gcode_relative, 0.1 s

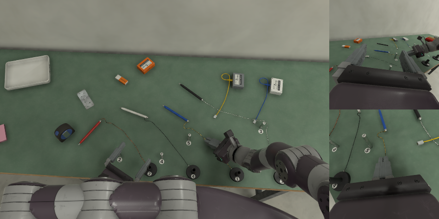R 377 138 868, 30 73 -62, 92 -38 0, 2. L 192 367 1035, 97 -23 -7, -23 -97 -6, 94. Camera -10 176 1922, 40 15 -90, 33 -94 -2

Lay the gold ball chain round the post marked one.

T1 G91 G1 X0.3 Y0.1 Z0.9 A0.0 B0.0 C0.0 S5.6
